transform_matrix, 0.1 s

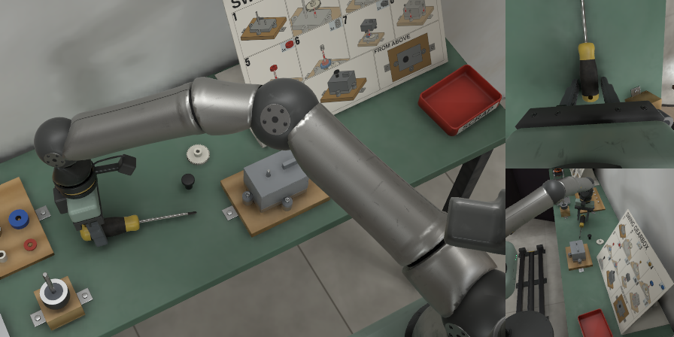R 522 398 19, -22 -4 -98, -95 24 20, 42. Camera -165 480 1331, 44 -25 -86, -47 -88 1
matrix: -0.225 -0.950 -0.217 0.522 -0.970 0.239 -0.040 0.398 0.090 0.201 -0.975 0.019; gripper: 0.042

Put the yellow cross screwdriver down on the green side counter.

matrix: -0.224 -0.950 -0.216 0.523 -0.971 0.238 -0.038 0.399 0.088 0.201 -0.976 0.024
